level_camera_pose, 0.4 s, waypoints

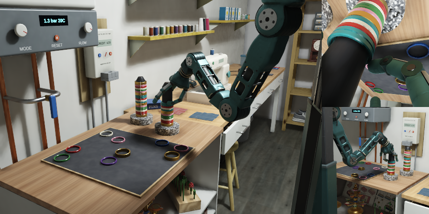R 36 373 1257, -43 91 -1, 12 5 -99, 95, tips 0 -81 152, -2 -1 144, -73 42 153. Base. Camera 523, 0 30 96, 100 0 0
R509593564457591499512505401095t500500500i500500500m500500500 B500500500

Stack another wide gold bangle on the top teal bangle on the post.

R519593559457590503506506400096
